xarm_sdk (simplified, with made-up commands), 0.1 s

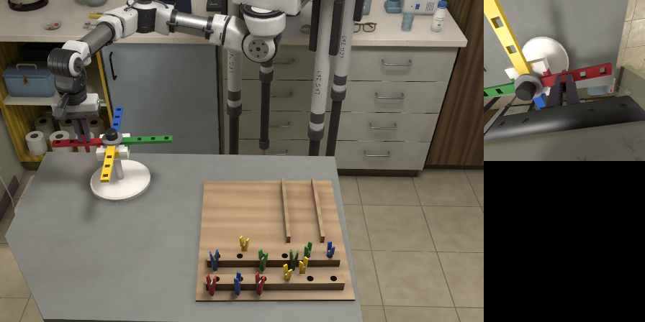R 715 -306 174, -1 1 -100, 50 -86 -1, 8. Base. Camera 1532 569 1030, -69 -34 -64, -44 90 0
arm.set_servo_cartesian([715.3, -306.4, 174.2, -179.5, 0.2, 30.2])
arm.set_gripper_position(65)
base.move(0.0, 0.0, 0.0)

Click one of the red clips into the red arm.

arm.set_servo_cartesian([715.3, -306.4, 171.2, -179.5, 0.2, 30.2])
arm.set_gripper_position(42)
base.move(-0.1, 0.1, 0.0)
